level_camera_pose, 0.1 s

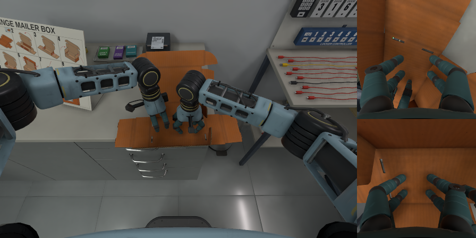R 36 574 345, 0 100 0, -100 0 -5, 40, tips 19 -28 131, 19 28 131, -19 28 131, -19 -28 131. L -73 553 358, 9 99 -8, -35 11 93, 49, tips 18 33 131, 19 -33 131, -19 -33 131, -19 31 130. Base. Head 0 56. Camera 1487, 0 83 55, 100 0 0
R509644336500600500400500495040t500500500i500500500m500500500r500500500 L482638339509599492465511593049t500500500i500500500m500500500r500500500 B500500500 E500500

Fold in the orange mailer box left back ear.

R509646336500600500400500495042t500499500i500502501m500504501r500499500 L482638340509599492465511593050i500499500
